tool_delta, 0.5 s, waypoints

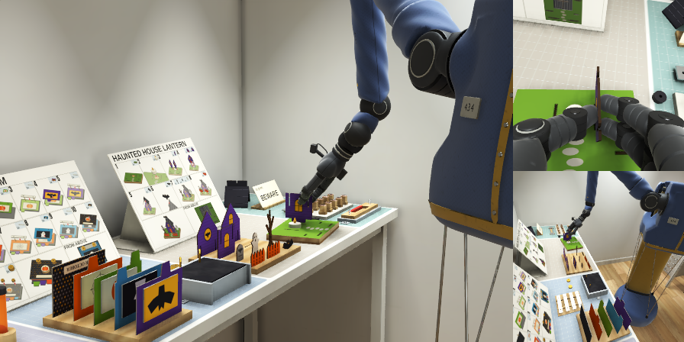R 144 465 2271, -56 78 28, 41 -3 91, 0, tips 0 -11 176, 15 9 177, -15 10 177. Base. Camera 551, 0 17 99, 100 0 0

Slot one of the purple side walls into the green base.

R495500507t500510495i500493497m500491496 B500500500
